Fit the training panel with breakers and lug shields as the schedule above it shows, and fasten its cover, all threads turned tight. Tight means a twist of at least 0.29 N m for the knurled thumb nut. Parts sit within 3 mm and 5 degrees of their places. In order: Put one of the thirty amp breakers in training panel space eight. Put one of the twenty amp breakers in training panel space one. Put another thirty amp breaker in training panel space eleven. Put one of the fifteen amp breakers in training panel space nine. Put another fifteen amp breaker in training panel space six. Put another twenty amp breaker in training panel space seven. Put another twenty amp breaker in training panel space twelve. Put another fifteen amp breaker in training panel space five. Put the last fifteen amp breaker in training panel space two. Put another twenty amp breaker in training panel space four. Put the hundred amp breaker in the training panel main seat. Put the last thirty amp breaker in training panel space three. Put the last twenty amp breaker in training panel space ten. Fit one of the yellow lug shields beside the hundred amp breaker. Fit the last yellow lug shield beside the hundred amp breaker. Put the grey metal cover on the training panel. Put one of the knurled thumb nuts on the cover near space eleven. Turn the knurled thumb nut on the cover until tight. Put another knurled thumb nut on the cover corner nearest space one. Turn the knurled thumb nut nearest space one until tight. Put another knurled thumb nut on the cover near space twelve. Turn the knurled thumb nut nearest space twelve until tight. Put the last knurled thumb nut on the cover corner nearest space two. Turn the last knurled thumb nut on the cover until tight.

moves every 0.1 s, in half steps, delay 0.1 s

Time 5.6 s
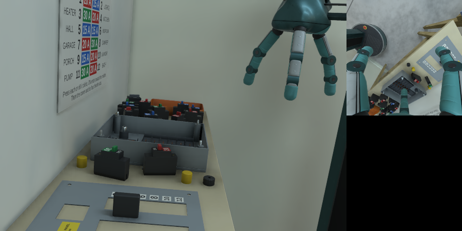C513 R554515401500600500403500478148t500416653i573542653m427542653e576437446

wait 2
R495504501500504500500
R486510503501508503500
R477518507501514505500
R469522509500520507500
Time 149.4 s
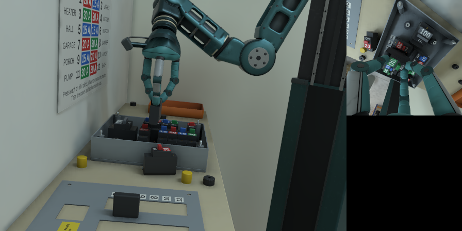C513 R495536461499600498505502600027t500454653i509505654m492505654e556508478

hold
R499516497504500500500
R500536496509500501500
R502548497
R501552498
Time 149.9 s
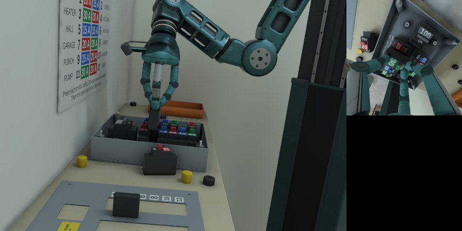C513 R495541461499600502505498600027t500454653i509505654m492505654e558508477

R500550500
R500544500
R502534501
R500526500
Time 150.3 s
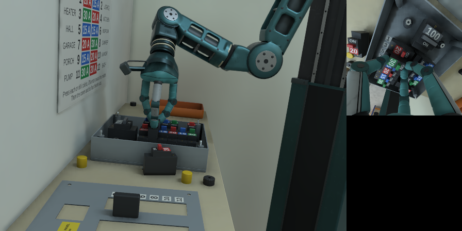C513 R495552461499600502505498600027t500454653i509505654m492505654e561509477

R500522500
R500522500
R500522500
R500528500t500507499m504498498
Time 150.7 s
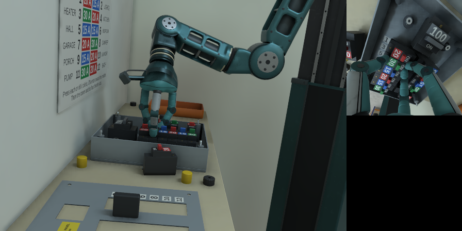C513 R495555461499600502505498600027t500454653i509505654m492505654e561509477

R500528500t500511498i494497497
R500524500t500517498
R500512500t500523496
R500500500t500529494
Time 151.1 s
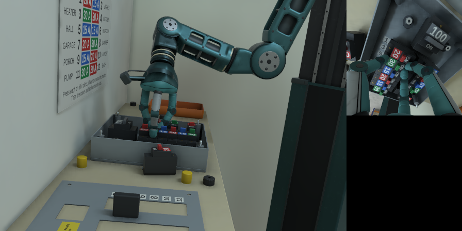C513 R495556461498600501505499600027t500453653i508505653m492505653e562509477

R500496500t500531493
R500492500
R500492500502500501500
hold
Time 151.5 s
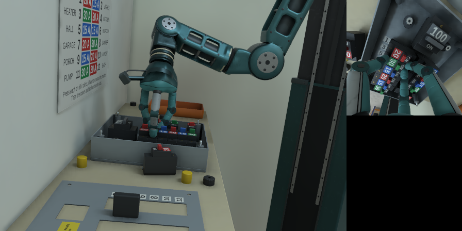C513 R495555461499600502505498600028t500454654i509505654m491505654e562510476

hold
Rt500476498i497498497m503498497
Rt500467497i495497496m504498496
R500494500t500469496i495497495m505497495
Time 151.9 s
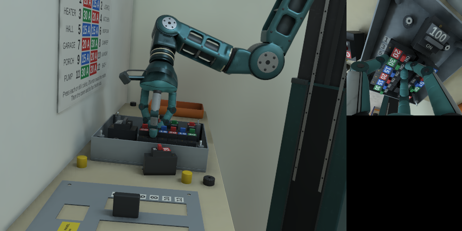C513 R495555461499600502505498600038t500437653i508504653m492505652e561509477

Ri494497495m505497496
Rt500506500i498499498m502499499
Rt500513502i500500501m500500501
Rt500514502
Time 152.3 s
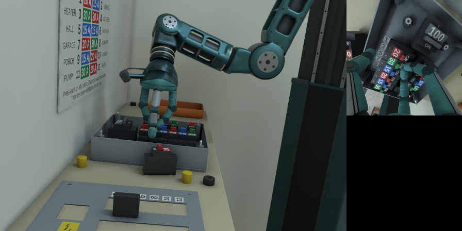C513 R495554461499600502505498600041t500430651i507504651m493504651e561509477

Ri500500501m500500501
Ri500500502m500500502
Rm500500502
Rm500500502
hold
R501500498i499499499m501500499
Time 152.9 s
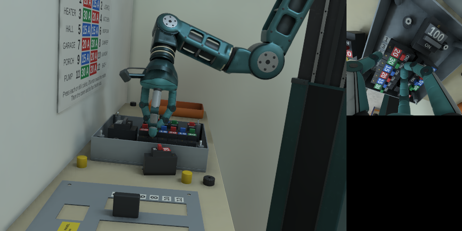C513 R495554461498600502505498600037t500437652i508504654m493504654e561509477

R502486501498500499500m501500498
R501466503
R498442503498502499500t500501500i500500499m500500499
R499428502500504500500
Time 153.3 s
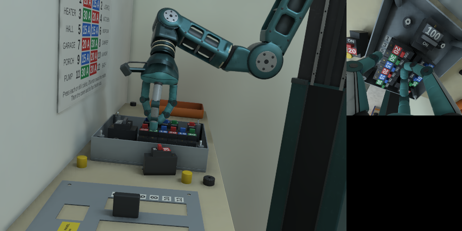C513 R495547461499600501505499600037t500438652i507504653m492504653e560509477

R502438501502504501500
R502456501503504499500
R500478500
hold
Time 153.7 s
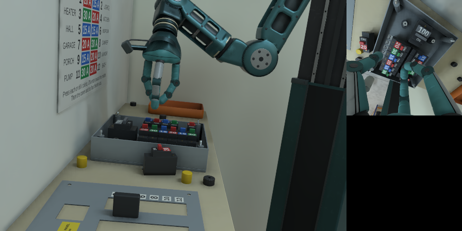C513 R495537462499600502508498600037t500438652i508504652m492504653e557508477

R501500498500500500500
R500500500
R500502500
R500512500e500510500
R500526500e500526500
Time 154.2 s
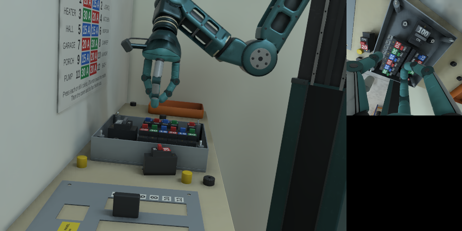C513 R495537462499600502508498600037t500438652i508504652m492504653e557509477

R500538500e500538500
R500540500e500542500
R500532500e500534500
R500514500e500518500
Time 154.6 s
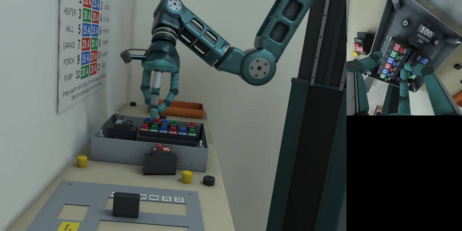C513 R495545462499600502508498600037t500438652i508504652m492504653e557517477

hold
hold
hold
hold
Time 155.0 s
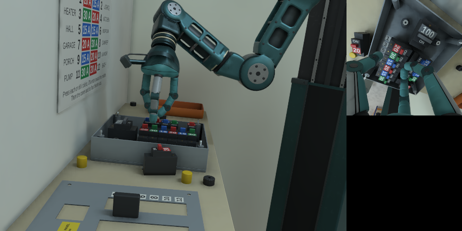C513 R495546462499600502508498600037t500438652i508504652m492504653e557517477

R501498494498498508500
R501494487494496518500
R502488480492496525500
R504486474489494531500
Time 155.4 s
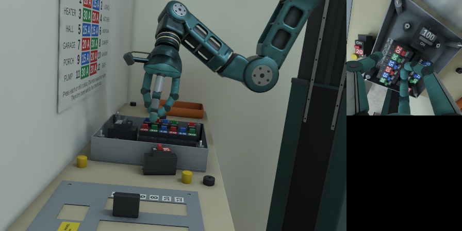C513 R495545459487599499506502600037t500438652i508504652m492504653e562519477

R503486472488492535500
R502486473490494536500
R502486473490494536500
R502488473488494535500
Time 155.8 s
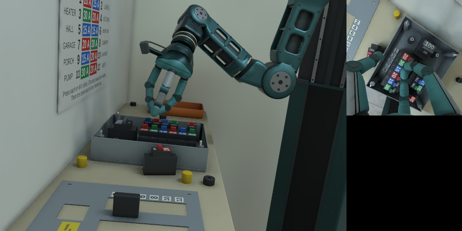C513 R495541453462592490499511599037t500438652i508504652m492504653e575522476

R502488473489494533500
R501490475496488535500
R502494485516462535500
R502500497540436535500
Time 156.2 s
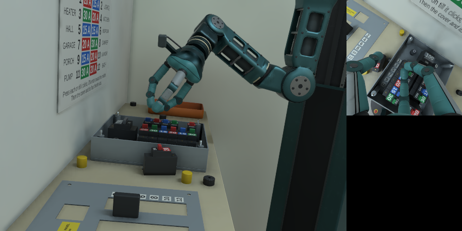C513 R495539448442580483482508598037t500438652i508504652m492504653e585522476

R499502502552426538500
R497502501558426539500
R500500500561428539500
R503500499564432538500
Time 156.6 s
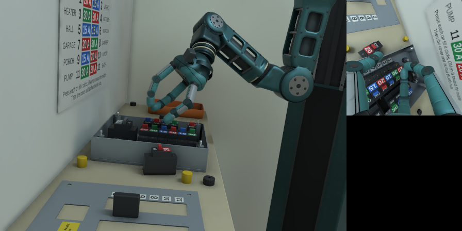C513 R495539448431569479439460568037t500438652i508504652m492504653e582522476

R503500499566434542500
R501502498569436541500
R500502500571440537500
R500500500573442534500
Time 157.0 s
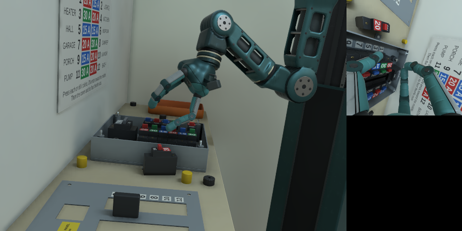C513 R495539448422558476439421506037t500438652i508504652m492504653e585522476

R500498500578440525500
R498498499580442518500
R498498499580442510500
R497500501580440506500
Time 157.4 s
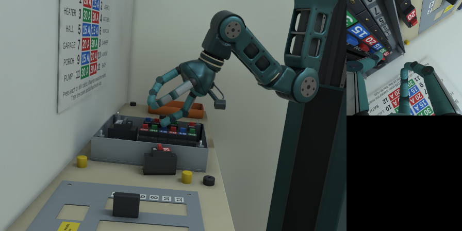C513 R495539447425561476464431437037t500438652i508504652m492504653e584522475

R497498501579436505500
R498498499575434503500
R500500500573430502500
R500500500572428501500
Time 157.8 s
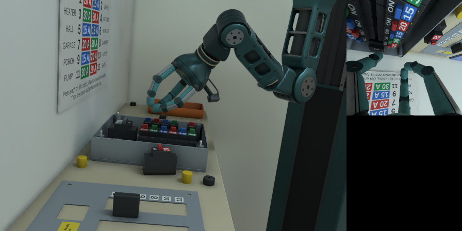C513 R494539447435573479507478403037t500438652i508504652m492504653e583522474

R500500500569424501500
R499502497562428497500
R498508487542452488500
R496516475522480478500
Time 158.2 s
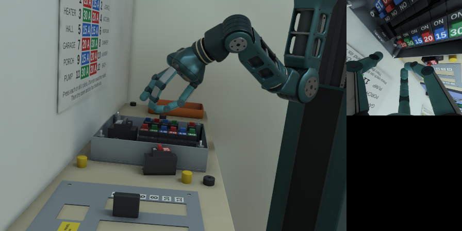C513 R495540447447583484553517417037t500438652i508504652m492504653e584522475

R495522465512494472500
R494524459511496469500
R496524460511494469500
R496524463509494468500
